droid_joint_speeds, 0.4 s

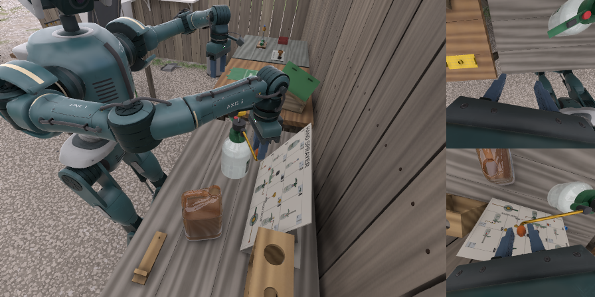R joints 95 9 -87 52 91 -97 -164, 589 -70 309, 0 0 -100, -46 89 0, 29. L joints 95 74 -76 119 -78 107 -150, 359 326 345, -2 1 -100, -30 -96 0, 59. Torso joints 437. Base. Camera 594 -553 746, -16 72 -68, 97 25 3

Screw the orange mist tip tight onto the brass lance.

[0.00, 0.00, 0.00, 0.00, 0.00, 0.00, -0.01, 1.00, 0.00, 0.00, 0.00, 0.00, 0.00, 0.00, 0.00, 0.46, 0.000, 0.000, 0.000, 0.000]
